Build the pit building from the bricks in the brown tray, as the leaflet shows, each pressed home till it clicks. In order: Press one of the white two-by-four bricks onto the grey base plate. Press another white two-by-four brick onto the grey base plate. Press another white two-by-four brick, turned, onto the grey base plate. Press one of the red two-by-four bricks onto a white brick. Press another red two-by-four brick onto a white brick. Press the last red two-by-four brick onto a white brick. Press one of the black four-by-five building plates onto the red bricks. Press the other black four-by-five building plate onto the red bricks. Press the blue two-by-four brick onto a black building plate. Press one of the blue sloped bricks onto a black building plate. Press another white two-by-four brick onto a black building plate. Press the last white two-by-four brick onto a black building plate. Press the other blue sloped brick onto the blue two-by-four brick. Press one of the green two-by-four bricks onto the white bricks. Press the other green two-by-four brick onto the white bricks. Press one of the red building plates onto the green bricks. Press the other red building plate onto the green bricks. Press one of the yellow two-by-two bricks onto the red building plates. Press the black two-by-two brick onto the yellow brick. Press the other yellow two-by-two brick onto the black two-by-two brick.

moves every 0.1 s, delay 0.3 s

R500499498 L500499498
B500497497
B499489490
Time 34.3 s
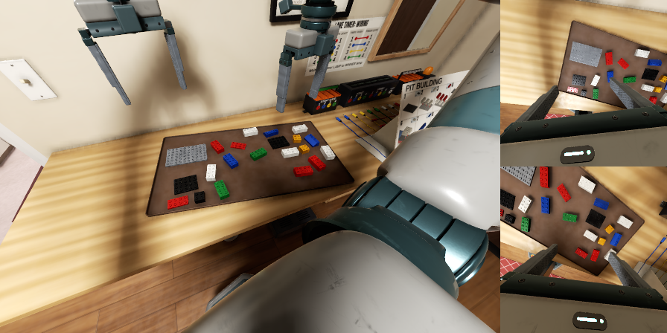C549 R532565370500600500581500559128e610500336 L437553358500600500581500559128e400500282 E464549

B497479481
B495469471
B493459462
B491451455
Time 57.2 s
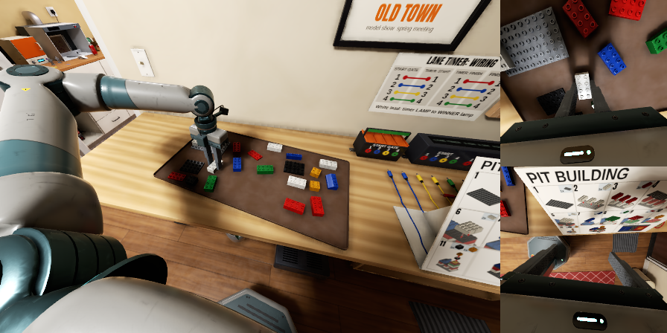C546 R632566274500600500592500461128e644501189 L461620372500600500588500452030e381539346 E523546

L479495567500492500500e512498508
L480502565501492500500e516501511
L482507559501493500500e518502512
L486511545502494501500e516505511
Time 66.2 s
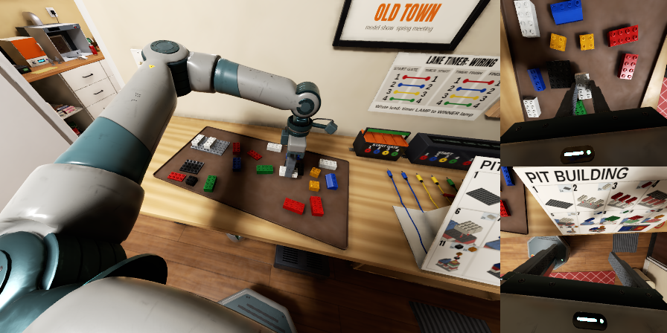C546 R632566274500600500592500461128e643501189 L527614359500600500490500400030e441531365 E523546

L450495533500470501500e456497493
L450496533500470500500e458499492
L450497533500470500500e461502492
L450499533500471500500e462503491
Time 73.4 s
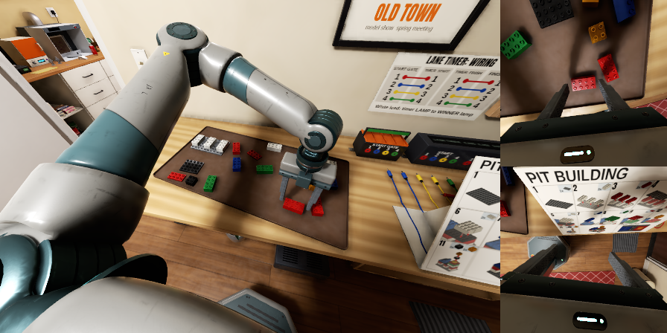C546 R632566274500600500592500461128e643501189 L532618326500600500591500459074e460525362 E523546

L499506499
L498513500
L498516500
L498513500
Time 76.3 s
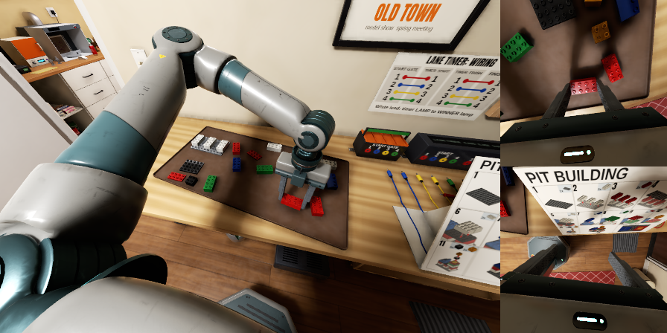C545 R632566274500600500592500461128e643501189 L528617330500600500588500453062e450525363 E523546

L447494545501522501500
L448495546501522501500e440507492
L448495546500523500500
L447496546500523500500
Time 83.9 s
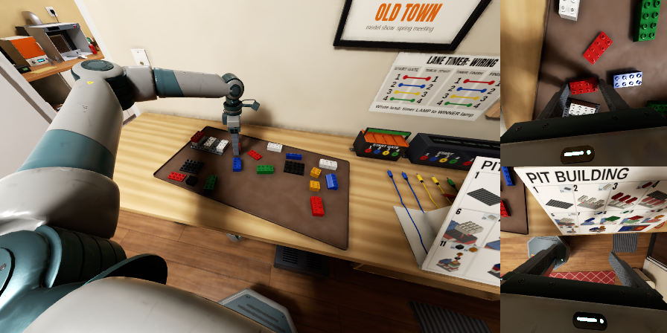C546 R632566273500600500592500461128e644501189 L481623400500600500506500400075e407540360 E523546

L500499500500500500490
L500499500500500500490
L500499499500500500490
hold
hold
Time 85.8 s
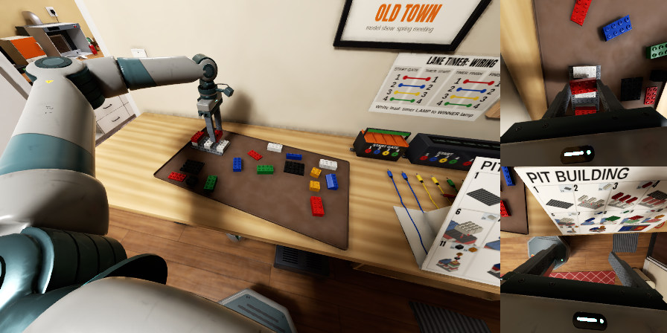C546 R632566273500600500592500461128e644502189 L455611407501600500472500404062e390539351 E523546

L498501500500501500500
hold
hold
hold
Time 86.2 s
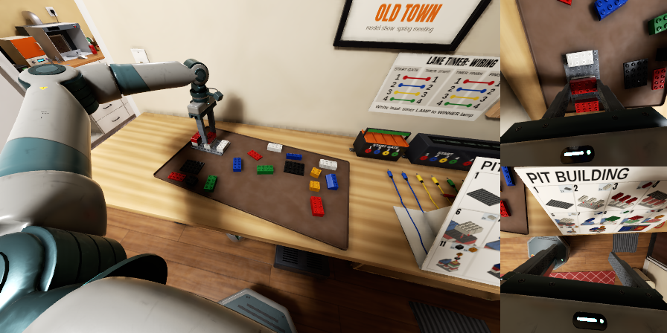C546 R632566274500600500592500461128e644501189 L450614408500600500466500406062e388540351 E523546

L500501498
L500502498
L500504498
L499504499
L499506499
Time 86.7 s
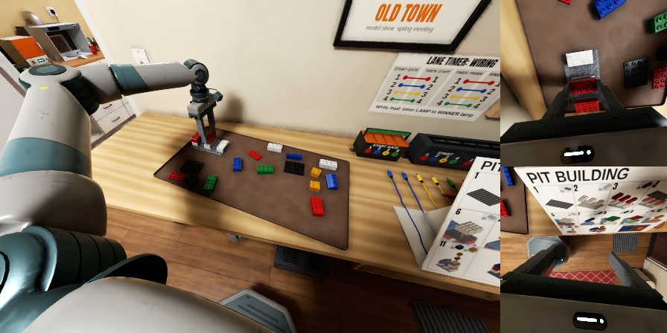C546 R632566273500600500592500461128e644501189 L450615408500600500466500406062e388540351 E523546

L499507499
L500511499
L500515499e503503502
L499516499500500500500
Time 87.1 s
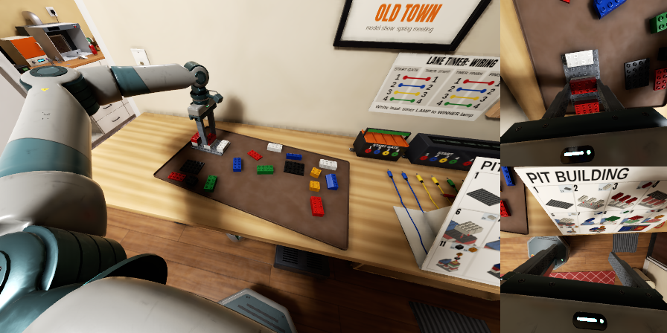C546 R632566274500600500592500461128e644502189 L450616408500600500466500406062e387541351 E523546

hold
hold
hold
L499507499
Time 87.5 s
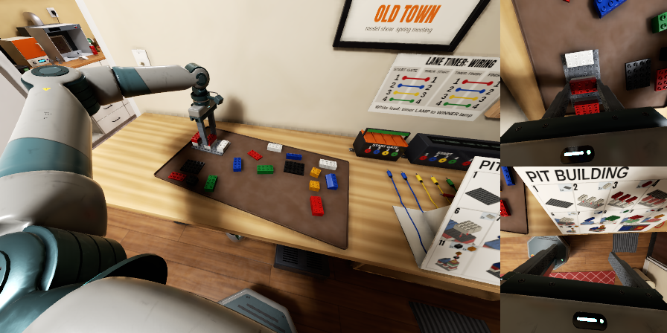C545 R633566274500600500592500461128e644501190 L450617409500600500466500406062e388541352 E523546

L499502499
L499500499
L499499499500500500510
hold
hold
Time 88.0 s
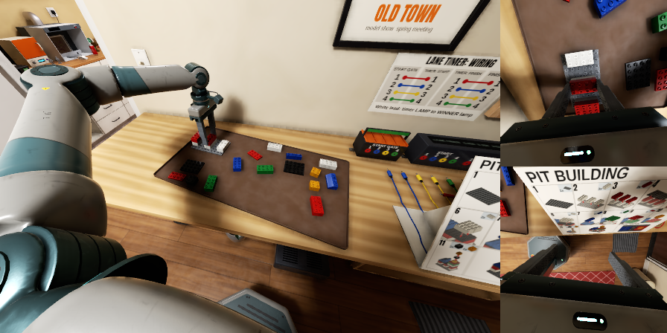C545 R633566274500600500592500461128e644501190 L450616408500600500466500406062e388541351 E523546

hold
L500496498
L500484499
L503471496
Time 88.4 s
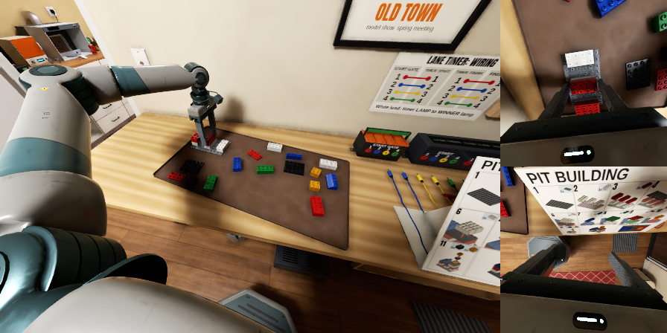C546 R632566274500600500592500461128e644501189 L450617408500600500466500406072e387540350 E523546

L518468485500499500500
L535473470500498500500e510484503
L550484458500497500500e519484508
L557491452500496500500
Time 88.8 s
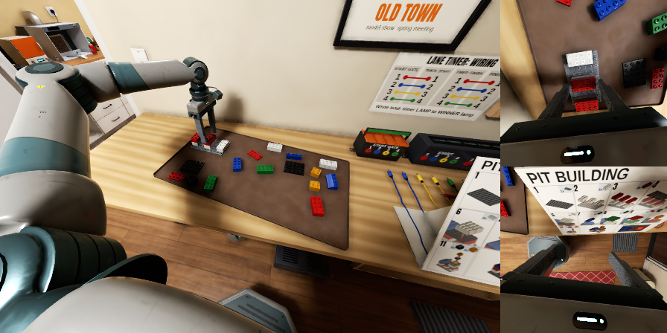C546 R632566273500600500592500461128e644501189 L451611408500600500466500406072e387539350 E523546

L559497450500496500500
L559500450499496500500
L559501449499496500500e536491515
L560502449499496499500e543491516
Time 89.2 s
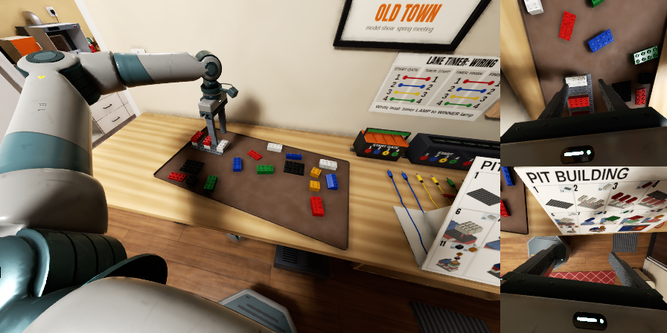C546 R632566274500600500592500461128e644501189 L469606393500600501470501405072e394534353 E523546

L560503449499496499500e545489515
L560503449499496499500
L560504449499496499500
L560505449500496500500
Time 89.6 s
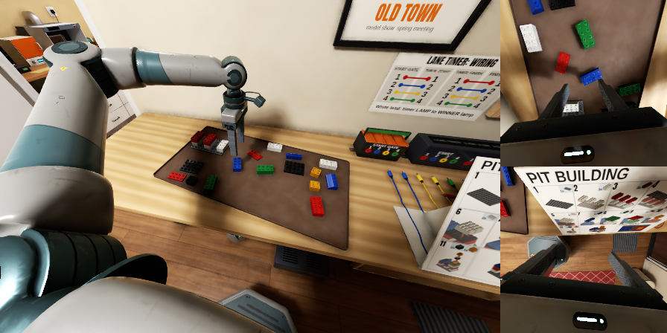C546 R632566274500600500592500461128e644501189 L487606378500600501474501403072e403531357 E523546

L559505449500496500500e563495511
L559506449500496499500e566493507
L559506450499496499500e567494504
L559507450499496499500e570497501
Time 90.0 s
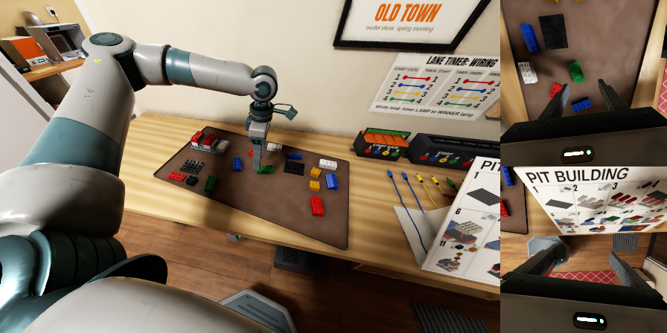C546 R632566273500600500592500461128e644501189 L507608362499600501479500402072e420528362 E523546

L559508450499496499500e571500498
L558510450500496499500e572502494
L555511453500497499500e569504491
L550512457500497499500e563506489
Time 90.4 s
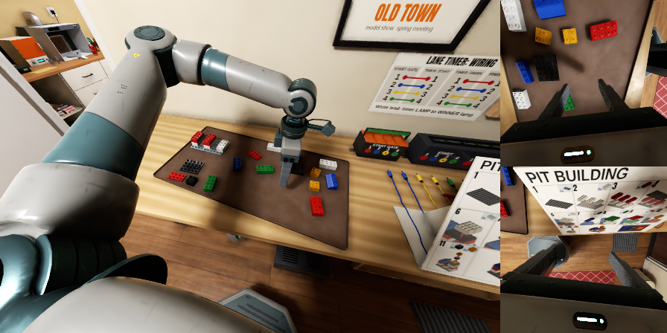C546 R632566273500600500592500461128e644501189 L527610346499600500483500401072e443526363 E523546

L538513466
L527514476500498499500
L514510487
L506505494
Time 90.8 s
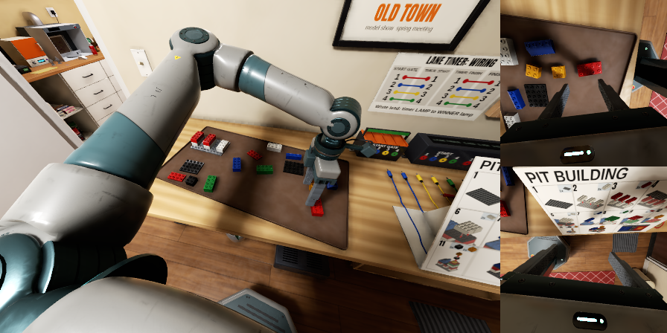C546 R632566274500600500592500461128e643501189 L545614331499600500487500401072e466526361 E523546

hold
hold
hold
L499500499500500500503
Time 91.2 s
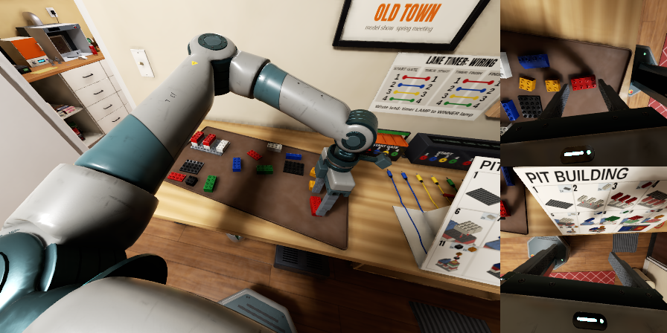C546 R632566274500600500592500461128e643501189 L551618326500600500489500401072e475528359 E523546

L499503499
L499508499
L499512499
L499513500
L499511500
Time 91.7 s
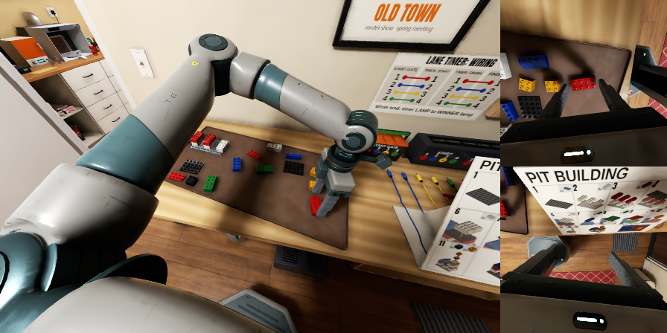C546 R632566274500600500592500461128e643501189 L551618326500600500489500401075e476529359 E523546

hold
hold
hold
L499500499500500500460
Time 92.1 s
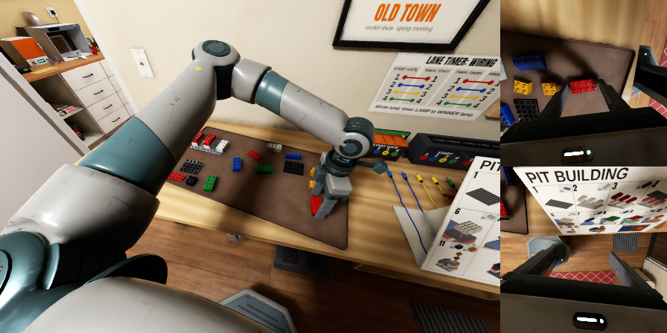C546 R632566274500600500592500461128e643501189 L551623326500600500489500401075e476532359 E523546

L499499499500500500460
L499499499500500500460
L498499500500500499490
L498499500500500499490
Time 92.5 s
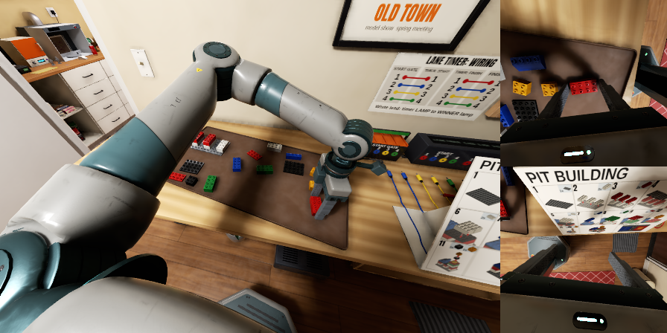C546 R632566274500600500592500461128e643501189 L551623326500600500489500401067e476532360 E523546

L498499500500500500490
L499499499
hold
hold
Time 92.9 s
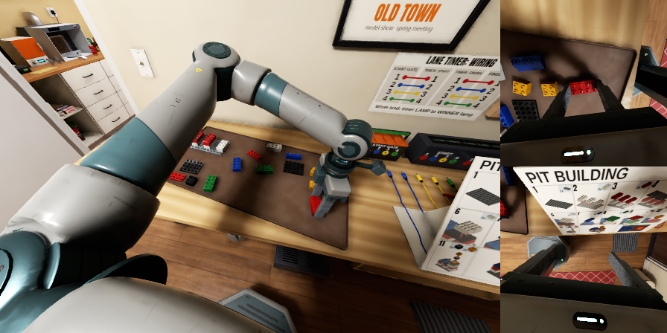C546 R632566274500600500592500461128e643501189 L551623326500600500489500401062e476532360 E523546

hold
hold
hold
hold
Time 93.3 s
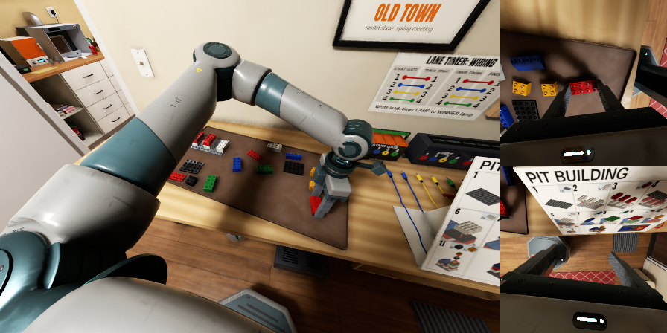C546 R632566274500600500592500461128e643501189 L551623326500600500489500401062e477532359 E523546

L494488503
L488478509
L474472522500502499500e465484506
L460475534500503500500e449488510
L449481543500504500500e438492511
L445486547500504500500e434498510
L444490549500504500500e434501507
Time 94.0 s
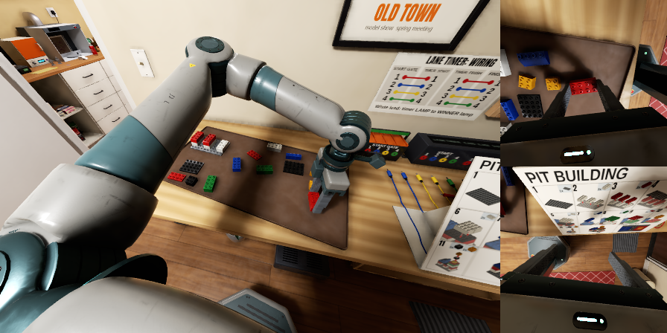C545 R632566274500600500592500461128e643501189 L546617330500600501488501401062e466528361 E523546

L444492549500504501500e435503504
L443494549500504501500e436505501
L443495549500504501500e439506498
L443496549500505500500e442506495
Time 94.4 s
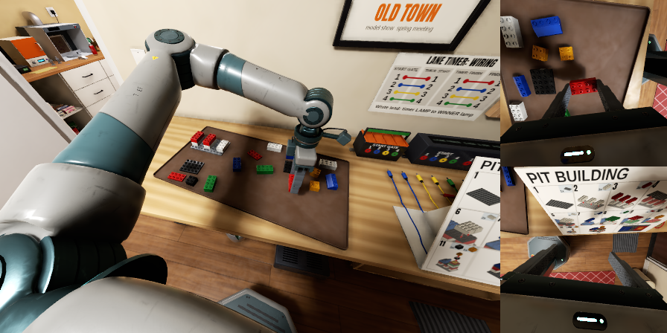C546 R632566274500600500592500461128e644501189 L529612346501600500483500401062e444527364 E523546

L443496549500505500500
L443497549501504500500
L443498549501504501500
L443500548501504501500e455509489
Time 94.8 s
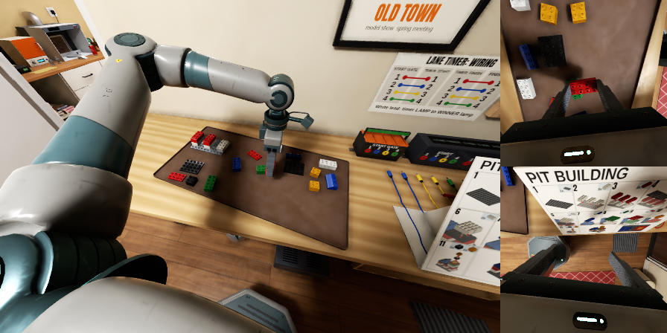C546 R632566273500600500592500461128e644502189 L513611360500600499479500402062e428529363 E523546

L443500549501504501500e461509489
L443501549501504500500e464510489
L444502548501504500500e469511490
L448504545501504500500e474510491
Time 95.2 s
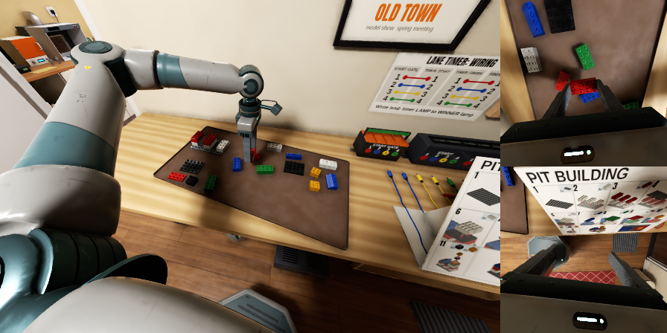C546 R632566273500600500592500461128e644502189 L492610379500600499473500404062e408533359 E523546

L453506541501504501500e481509493
L462507533501503501500e487507495
L472508523
L484506513500501500500
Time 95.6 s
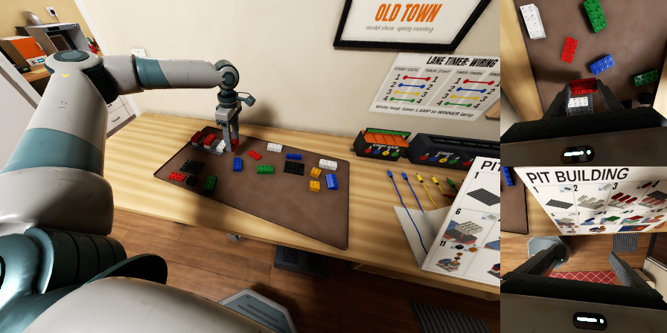C546 R632566273500600500592500461128e644502189 L474611395501600500468500405062e398536355 E523546

hold
hold
hold
L499499499501500500500
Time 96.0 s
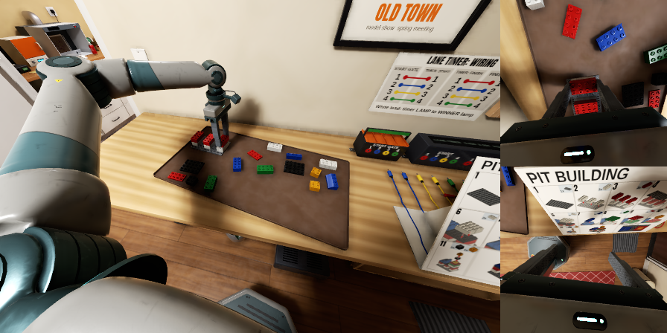C546 R632566273500600500592500461128e644501189 L465614402500600500466500406062e395538354 E523546

hold
hold
hold
hold
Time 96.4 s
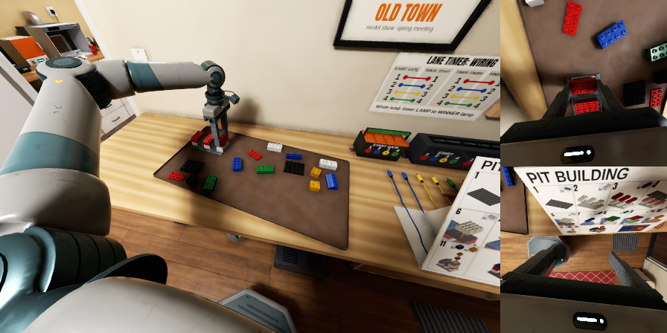C546 R632566273500600500592500461128e644501189 L465614403500600500466500406062e395538354 E523546

L500498499
L501498499
hold
L501499499
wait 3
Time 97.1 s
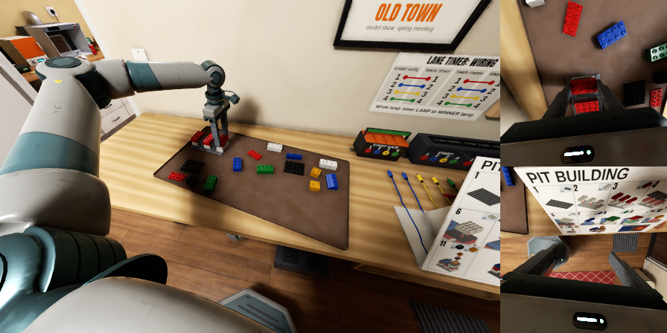C546 R632566273500600500592500461128e644501189 L465614403500600500466500406062e395538354 E523546

L499501499
L499503499500501500500
L499504499
L499505499
L499506499
L500508499
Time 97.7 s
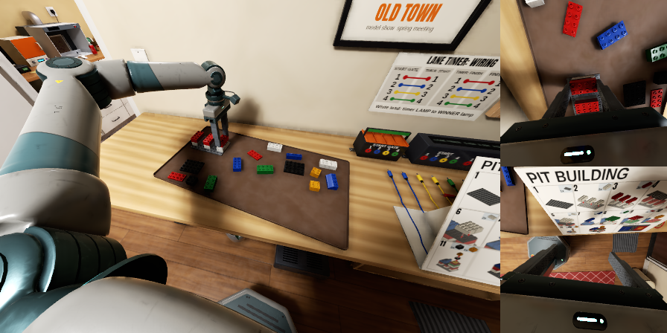C546 R632566273500600500592500461128e644501189 L465614403500600500466500406062e395538354 E523546

L500511499
L500515499
L500516499
hold
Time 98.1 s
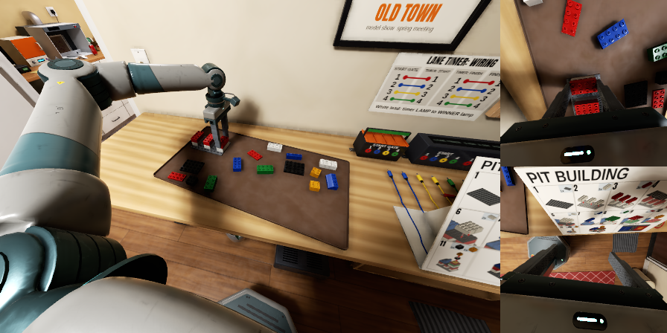C545 R632566274500600500592500461128e644501189 L465616403500600501465501406062e395539355 E523546

hold
hold
L499507499
L499502499
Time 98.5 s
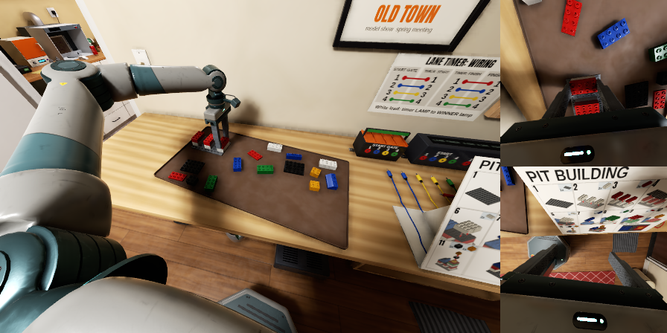C545 R633566274500600500592500461128e644501190 L466617404500600501465501406062e396539356 E523546

L499500499
L500499499499500500510
hold
L500496498
L504486496
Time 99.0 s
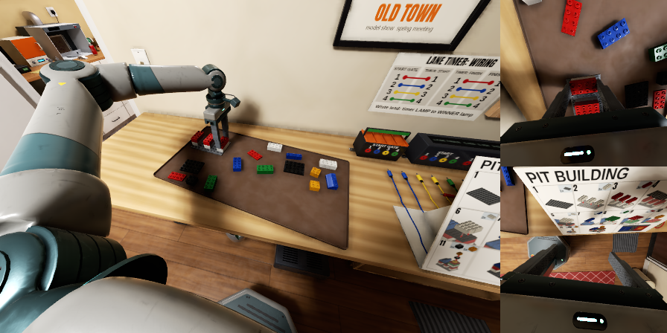C545 R633566274500600500592500461128e644501190 L465617403500600501465501406067e395539355 E523546

L511477494
L530477486500499500500e520486507
L549483478e533485512
L564491472500498500500e545487516
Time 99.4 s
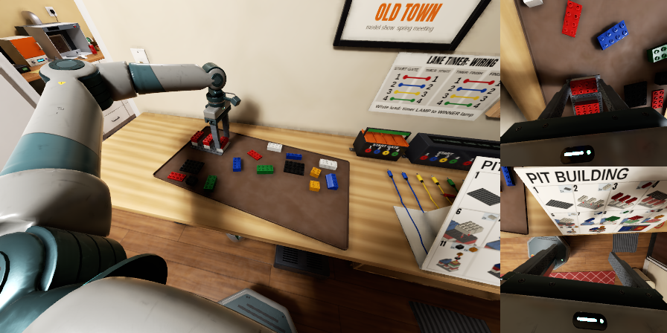C546 R632566273500600500592500461128e644501189 L467613402500600500466500406072e396538355 E523546

L570497470500498500500e551492517
L571500469500498500500e554494516
L570502469500498499500e555495514
L570504469500498499500e558496512
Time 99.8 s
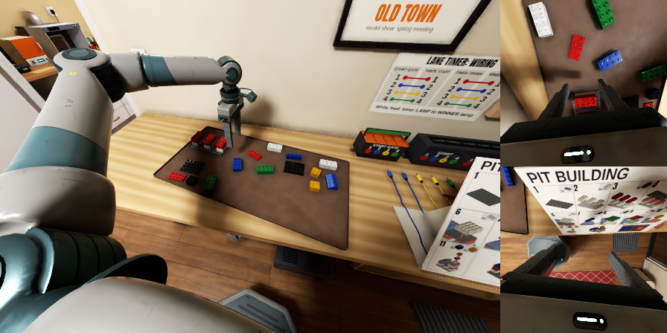C546 R632566274500600500592500461128e644501189 L485610395499600500467500405072e408533359 E523546

L570505469500498499500e561498510
L570507469500497499500e564501508
L570508470e564502505
L566510471500498499500
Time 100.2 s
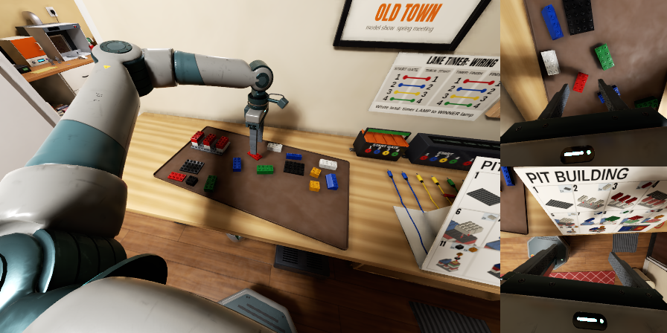C546 R632566273500600500592500461128e644501189 L509611385500600500470500405072e427531364 E523546

L559511473500498500500
L546512479
L533512485500499499500
L518508491
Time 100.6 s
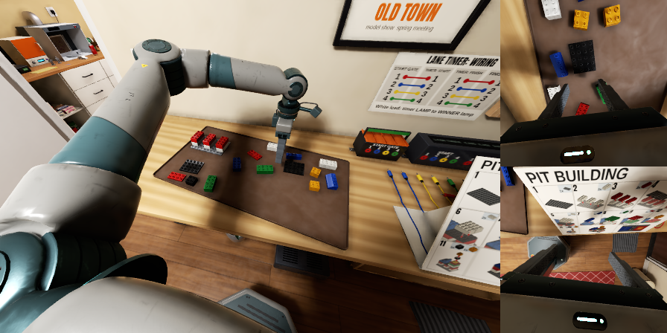C546 R632566273500600500592500461128e643501189 L531614375499600500472500404072e448532365 E523546

L507504496
hold
hold
hold
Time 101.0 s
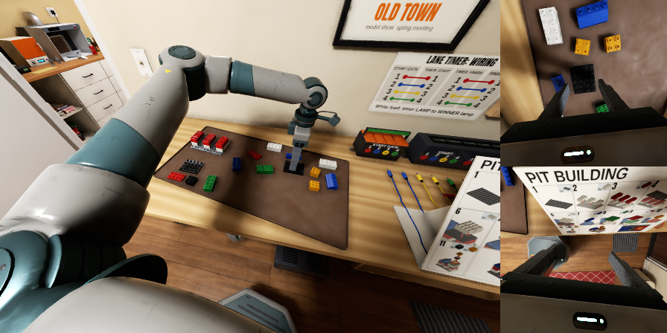C546 R632566273500600500592500461128e643501189 L540617371500600500473500404072e456535365 E523546

hold
hold
hold
L498499499
hold
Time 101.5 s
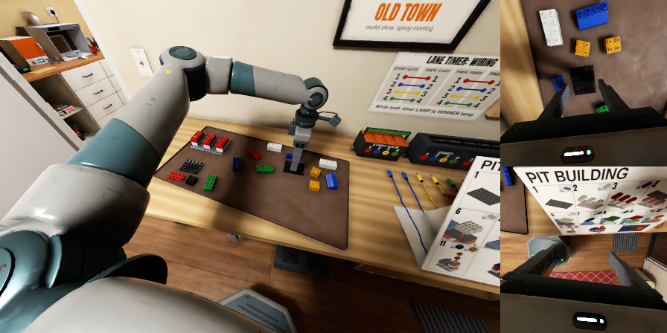C546 R632566273500600500592500461128e643501189 L540617372500600500473500404072e456535365 E523546

L498499499
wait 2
L498509500
L498518500e504508501
L498522500e504510501
L499518500e505509501
L499511499e503508501
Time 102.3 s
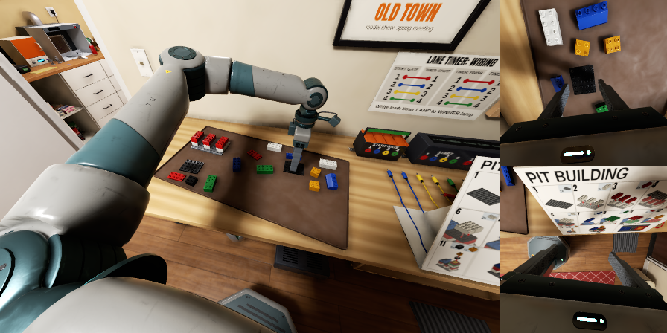C546 R632566273500600500592500461128e643501189 L540619372500600500473500404072e456536365 E523546

hold
hold
L498499500500500500460
L498499500500500500460
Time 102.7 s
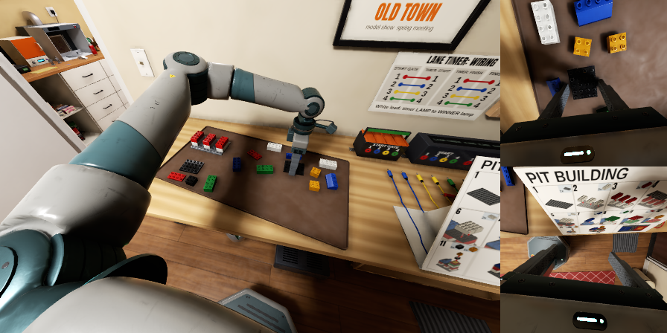C546 R632566273500600500592500461128e643501189 L540625371500600500473500404072e457538365 E523546

L498499500500500500460
L499499499500500500490
L499499499500500500490
L499499499500500500490
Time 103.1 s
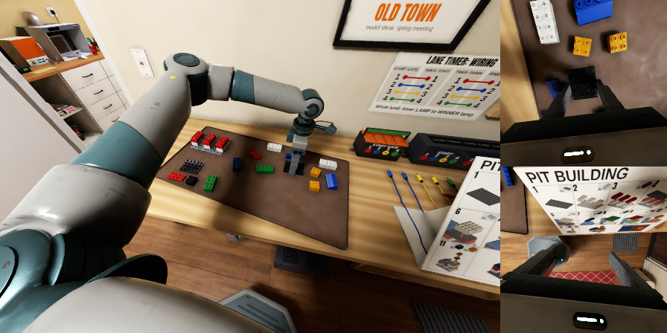C546 R632566273500600500592500461128e643501189 L539625372500600500473500404063e456538365 E523546

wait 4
L495485501
L489472504
L471465511
L451469519500501500500e454485500
L435476525e440488499
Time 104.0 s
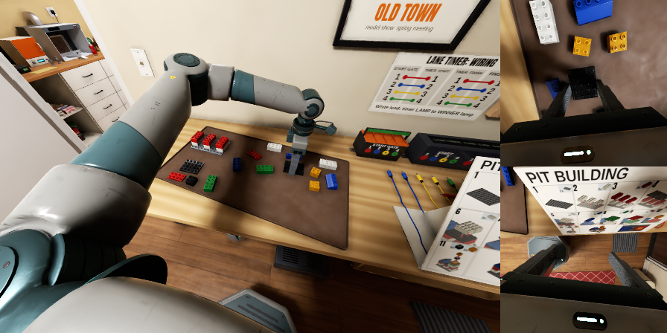C546 R632566273500600500592500461128e643501189 L539623372500600500473500404063e455536365 E523546

L429482528e436493497
L427487528499502500500e437498495
L426490528e439502493
L426492528500502501500e440503490
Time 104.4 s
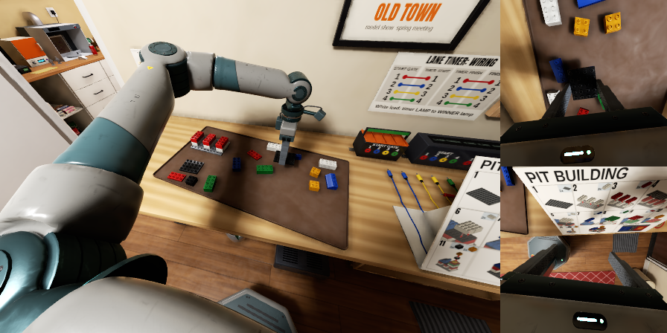C546 R632566273500600500592500461128e643501189 L524613378500600500472500404063e437532365 E523546

L426493529e443504488
L425494529500502501500e446505486
L425495529e448506484
L426496529500502500500e451508483
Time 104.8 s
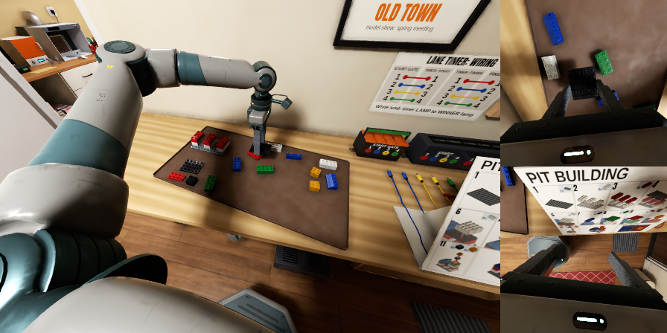C546 R632566273500600500592500461128e644502189 L503610386501600500470500404063e421532363 E523546

L426497529e456508483
L426498529e459507482
L427500529501501501500
L430502527501502501500
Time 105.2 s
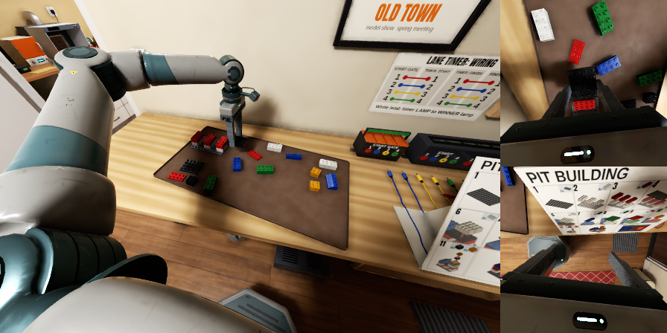C546 R632566273500600500592500461128e644502189 L475609398500600499468500405063e399535356 E523546

L436504524
L449506519
L463507514
L478505508
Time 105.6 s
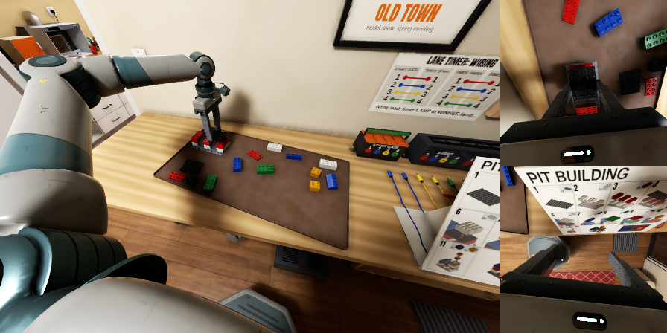C546 R632566273500600500592500461128e644502189 L454609406500600500467500406063e389537351 E523546

hold
hold
L499499499
hold
